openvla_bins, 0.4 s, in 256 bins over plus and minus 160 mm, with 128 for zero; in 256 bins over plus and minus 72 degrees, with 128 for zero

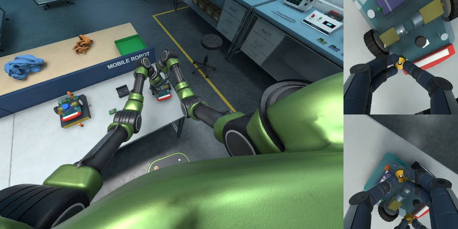R -65 -278 902, 4 45 89, 89 38 -23, 8, tips 0 -13 146, 12 13 147, -12 12 147. L -109 -173 852, -5 42 91, 97 24 -6, 7, tips 0 12 145, 12 -11 146, -12 -12 147. Base. Camera 1633, 0 -43 -90

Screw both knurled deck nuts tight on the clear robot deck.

129 129 126 128 90 47 14 128 128 128 128 128 128 128 128 128 127 127 127 128 89 47 14 128 128 128 128 128 128 128 128 129 128 128 128
